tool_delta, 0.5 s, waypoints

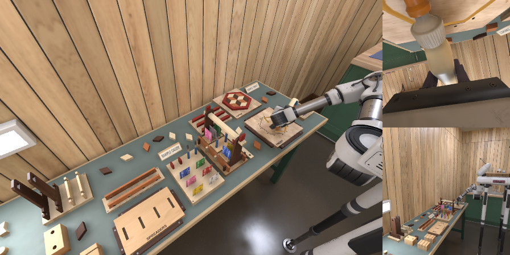R 531 708 794, 60 40 69, -75 -3 66, 37. Base. Camera 809, -3 72 69, 100 4 0

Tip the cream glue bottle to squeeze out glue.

R507544486500500500494 B500500500
